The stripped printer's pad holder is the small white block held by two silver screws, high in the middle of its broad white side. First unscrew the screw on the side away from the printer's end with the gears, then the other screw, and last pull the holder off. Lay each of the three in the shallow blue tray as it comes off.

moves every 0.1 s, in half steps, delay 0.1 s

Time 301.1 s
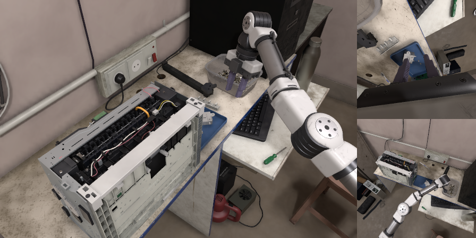C544 R548659444476595482548496412035e581630371

R554506507468572500500e521486511
R554514505466570498500e521484511
R554520505462570495500e525486511
R552522503461568493500e526488514
R552526501459568491500e524492513
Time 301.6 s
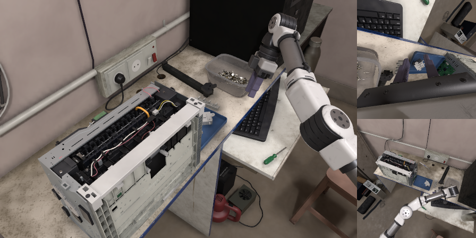C544 R562663445464588471487464408035e587626374

R551530497457566488500e522494513
R549536496457564488500e522496513
R547538494455562488500e524496513
R546540490453562486500e524496513
R548542488450560483500e528500516
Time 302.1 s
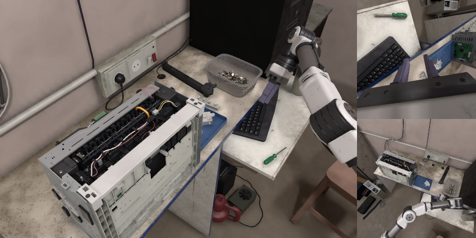C544 R574672444452578460438438452035e593625377

R546546486450558483500e526504518
R545548484448556483500e526506518
R543548481446556481500e526506516
R543550479444554478500e528508518
R541552477444550478500e526512518
